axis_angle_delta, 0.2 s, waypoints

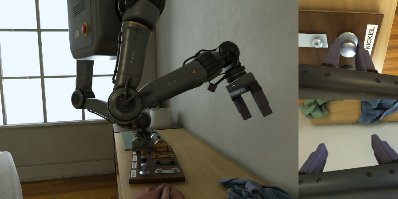R 284 -480 327, 21 -39 -90, 42 86 -27, 94. L 152 -41 56, 0 0 -100, -75 66 0, 33. Base. Camera -396 -874 448, 57 81 -9, 82 -58 -3

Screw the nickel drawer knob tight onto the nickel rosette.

right position: 0.0 0.0 0.0; rotation: 0.54 -0.70 0.47 0.1
left position: 0.2 0.0 0.0; rotation: 0.00 -0.02 -1.00 26.5; gripper: 0.0
base: 0.0 0.0 0.0
